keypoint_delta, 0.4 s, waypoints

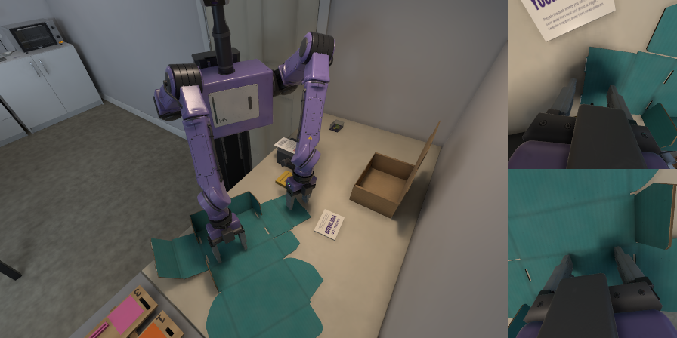R -114 707 385, 13 96 -23, -88 0 -47, 80. L 123 698 569, -6 100 -4, -89 -7 -44, 60. Base. Camera 725, -4 68 74, 100 6 0

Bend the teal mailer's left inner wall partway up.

R501516498504500504496500499 L493516492500500501500500501 B500500500
